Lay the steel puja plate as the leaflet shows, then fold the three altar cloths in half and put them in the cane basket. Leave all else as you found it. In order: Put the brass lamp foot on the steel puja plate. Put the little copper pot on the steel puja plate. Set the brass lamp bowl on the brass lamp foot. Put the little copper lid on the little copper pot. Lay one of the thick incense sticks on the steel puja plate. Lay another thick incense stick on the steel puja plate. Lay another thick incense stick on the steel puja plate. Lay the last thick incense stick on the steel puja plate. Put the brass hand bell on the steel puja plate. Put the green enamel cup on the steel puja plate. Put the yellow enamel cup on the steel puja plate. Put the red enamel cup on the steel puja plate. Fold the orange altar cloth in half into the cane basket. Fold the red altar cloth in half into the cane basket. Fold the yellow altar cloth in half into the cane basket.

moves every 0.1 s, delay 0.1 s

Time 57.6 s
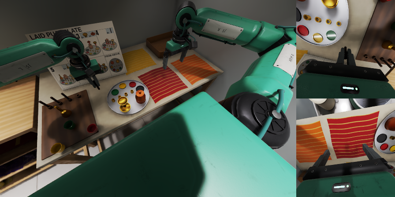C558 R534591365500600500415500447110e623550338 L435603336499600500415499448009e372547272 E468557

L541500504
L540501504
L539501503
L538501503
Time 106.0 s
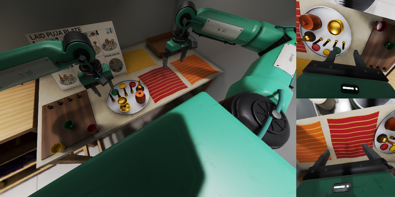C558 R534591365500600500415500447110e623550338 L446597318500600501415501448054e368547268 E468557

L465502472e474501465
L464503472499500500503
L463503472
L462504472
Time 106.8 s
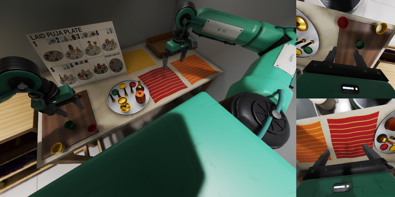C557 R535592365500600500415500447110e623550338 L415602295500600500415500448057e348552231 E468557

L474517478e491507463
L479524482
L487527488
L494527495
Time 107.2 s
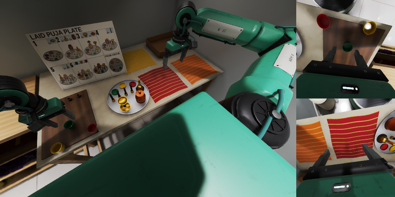C557 R534591365500600500415500447110e623550338 L406611288500600500415500448060e345555218 E468557

L498522498
L500515499
L500507499
hold
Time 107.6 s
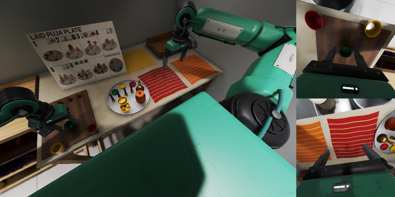C557 R534591365500600500415500447110e623550338 L405619287499600500415500448060e345559217 E468557

hold
hold
L501499499500500499497
hold
L500499499500499500497
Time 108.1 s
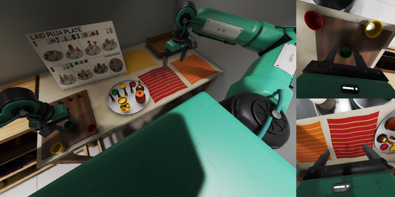C557 R534591365500600500415500447110e623550338 L405618287500600500415500448057e345559217 E468557

hold
L500500500500500500497
hold
L500499499500500500497
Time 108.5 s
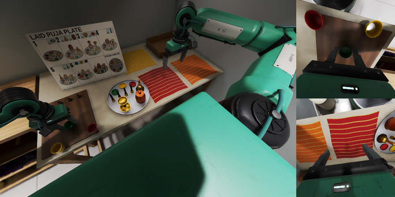C557 R534591365500600500415500447110e623550338 L405619288500600500415500447048e345559217 E468557

hold
L500499499501500500497
hold
L500500499500500500497
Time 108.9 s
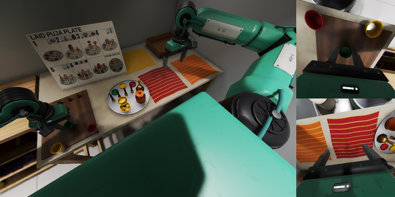C557 R534591365500600500415500447110e623550338 L405618288500600501415500447045e345559217 E468557

hold
L500499499500500500497
L500499499
L500499499500500500497
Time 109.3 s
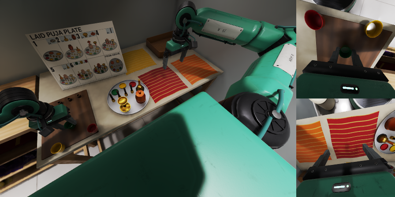C557 R534591365500600500415500447110e623550338 L405618287500600500415500447039e345559217 E468557

hold
L500499499500500500497
hold
L500499499500500500497
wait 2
L500492499
L501485500
L503481505
L507480511
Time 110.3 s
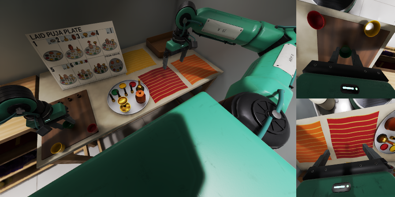C557 R534591365500600500415500447110e623550338 L406613289500600500415500447039e345557218 E468557

L513483523
L519487533
L521492537e512494545
L520495535
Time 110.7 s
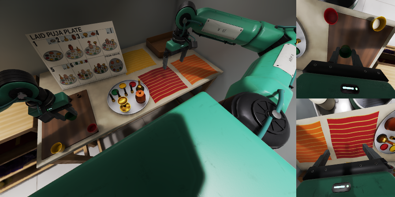C558 R534591365500600500415500447110e623550338 L413608301500600500415500447039e349554234 E468557

L519497534
L519499535
L520499536
L521498534
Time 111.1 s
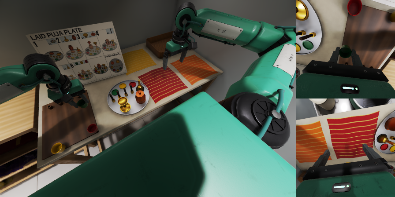C557 R535592365500600500415500447110e623550338 L420608315500600499415500447039e357554251 E468557

L523498531
L526499528
L530500525
L533501522
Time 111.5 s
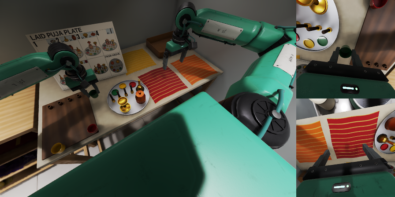C558 R534592365500600500415500447110e623550338 L431608329500600499415500447039e366554266 E468557

L535504521
L533508520e526501528
L526511515
L516512509
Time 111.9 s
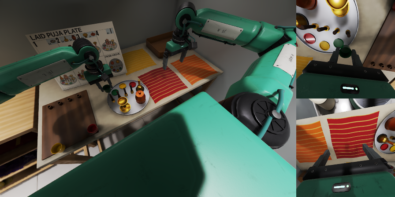C558 R534591365500600500415500447110e623550338 L445610338500600499415500447039e377555277 E468557

L508513503
L503512501
L501506499
hold
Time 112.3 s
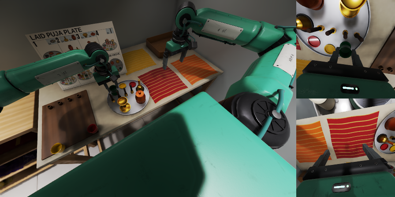C558 R534591365500600500415500447110e623550338 L449616340500600500415500447039e379558279 E468557

L500499499
hold
hold
L500500498
L500501498
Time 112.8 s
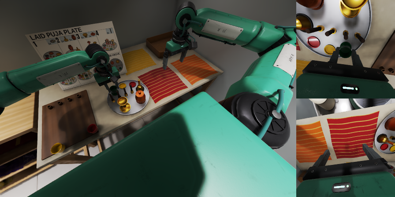C558 R534591365500600500415500447110e623550338 L449616340500600500415500447039e379558279 E468557

L499502499
L499502499
hold
hold
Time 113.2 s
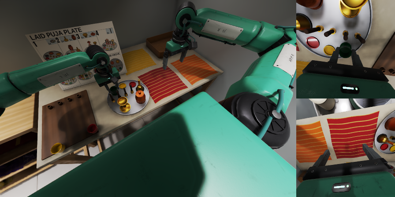C558 R534591365500600500415500447110e623550338 L449617340500600500415500447039e379558279 E468557

L500499499
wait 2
L500500499
L500502499
L500503499
L499502498
